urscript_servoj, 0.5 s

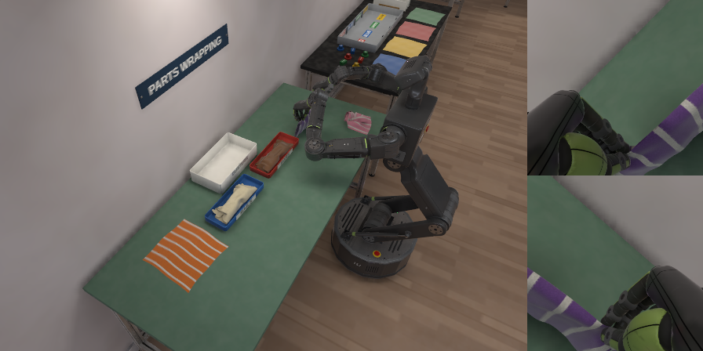R joints 78 36 -66 108 51 -90 59, 533 -115 134, 3 0 -100, 100 7 3, 0, tips 15 40 125, 21 52 126, 4 50 125, -13 47 122, -27 49 109. L joints 79 30 -67 104 51 -89 56, 536 74 135, 2 0 -100, -99 16 -2, 0, tips 15 -38 125, 21 -50 125, 4 -48 125, -13 -46 122, -28 -49 110. Torso joints 342. Base. Camera -159 1555 1407, 37 -58 -73, -85 -53 -1
servoj([1.3678, 0.6233, -1.1518, 1.8771, 0.8956, -1.5789, 1.0266]) # right
rq_move(255) # right
set_thumb([0.015, 0.040, 0.125]) # right
set_index([0.021, 0.052, 0.126]) # right
set_middle([0.004, 0.050, 0.125]) # right
set_ring([-0.013, 0.047, 0.122]) # right
set_little([-0.027, 0.049, 0.109]) # right
servoj([1.3819, 0.5232, -1.1662, 1.8149, 0.8977, -1.5562, 0.9820]) # left
rq_move(255) # left
set_thumb([0.015, -0.038, 0.125]) # left
set_index([0.021, -0.050, 0.125]) # left
set_middle([0.004, -0.048, 0.125]) # left
set_ring([-0.013, -0.046, 0.122]) # left
set_little([-0.028, -0.049, 0.110]) # left
set_torso([0.342])
set_base([0.000, 0.000, 0.0000])

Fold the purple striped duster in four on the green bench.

servoj([1.4417, 0.6406, -1.1166, 1.9430, 1.0067, -1.6648, 1.0373]) # right
set_thumb([0.017, 0.059, 0.117]) # right
set_index([0.020, 0.041, 0.122]) # right
set_middle([0.005, 0.045, 0.122]) # right
servoj([1.4445, 0.5147, -1.1213, 1.8803, 0.9793, -1.6903, 1.0405]) # left
set_thumb([0.017, -0.060, 0.117]) # left
set_index([0.020, -0.040, 0.121]) # left
set_middle([0.004, -0.044, 0.123]) # left
set_ring([-0.013, -0.047, 0.122]) # left
set_little([-0.028, -0.050, 0.110]) # left
set_base([0.000, 0.000, 0.0001])
